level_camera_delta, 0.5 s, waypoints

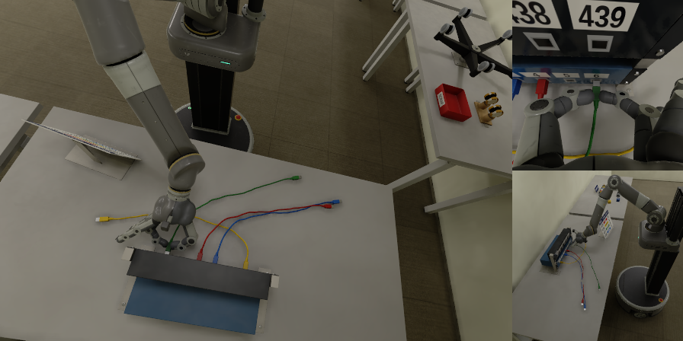R -131 759 72, -16 71 -69, -98 -2 21, 6, tips 0 -18 158, 30 126 155, 0 12 160, -30 119 162. Base. Camera 820, 16 90 41, 98 -18 0

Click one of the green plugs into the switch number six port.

R499500491500500500494t500507496i500500500m500488493r500502498 B500500500
